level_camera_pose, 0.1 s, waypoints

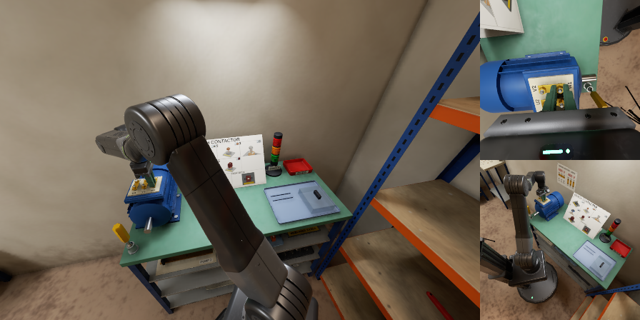R -364 493 519, 0 100 0, 20 0 -98, 12. Base. Camera 739, 0 59 81, 100 0 0
R409623380500600500520500402012 B500500500

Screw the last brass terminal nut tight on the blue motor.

R409623380500600500473500404022 B500501500
